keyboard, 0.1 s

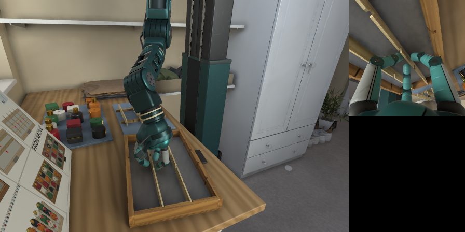R -54 382 494, -8 98 20, -69 -20 69, 22, tips 0 -19 153, 17 10 153, -17 10 153. Base. Camera 1179, 1 42 91, 100 -3 0

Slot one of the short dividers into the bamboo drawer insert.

> r16 w1 x1
